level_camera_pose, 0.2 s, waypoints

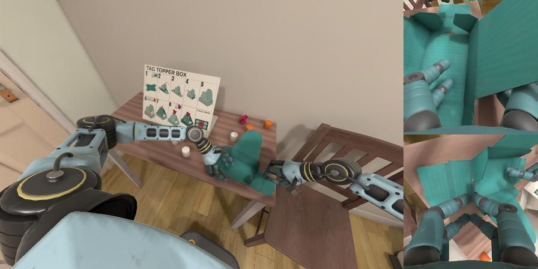R 272 513 250, -47 81 36, -64 -59 48, 0, tips 19 -6 130, 19 7 130, -19 5 130, -19 -8 130. L 105 540 273, 63 69 -37, -52 2 -85, 60, tips 19 38 131, 19 -38 131, -19 -38 131, -19 38 131. Base. Head 27 48. Camera 568, 0 74 67, 100 0 0
R568628313453581536436441548000t500500500i500500500m500500500r500500500 L526635318563569463448502415060t500500500i500500500m500500500r500500500 B500500500 E500500

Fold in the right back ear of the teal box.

R568627310459583538427445541000t500502499i500497498m500497499r500502499 L527637318562569462448499415060m500487500
